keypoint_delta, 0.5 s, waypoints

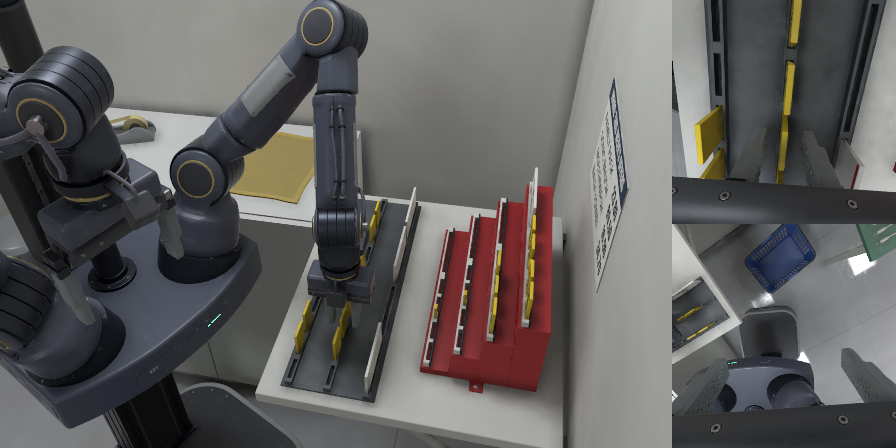R -251 502 496, 0 100 0, -64 0 -77, 110. L -38 928 792, 0 100 0, 97 0 -25, 34. Base. Camera 978, -4 66 75, 100 6 0

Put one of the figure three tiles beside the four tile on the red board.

R500500500 L499500500469500508535500492 B500500500
